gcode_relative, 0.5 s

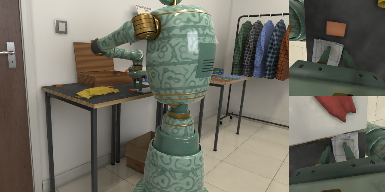R 329 -205 815, -2 1 -100, -100 -1 2, 40. L 336 -15 815, -4 0 -100, 100 -1 -4, 40. Base. Camera -647 1052 1094, 64 -74 -22, -75 -66 4

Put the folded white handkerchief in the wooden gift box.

T1 G91 G1 X0.0 Y-0.1 Z-2.8 A0.0 B0.3 C0.0 S39.6
T2 G91 G1 X-0.2 Y0.2 Z-3.6
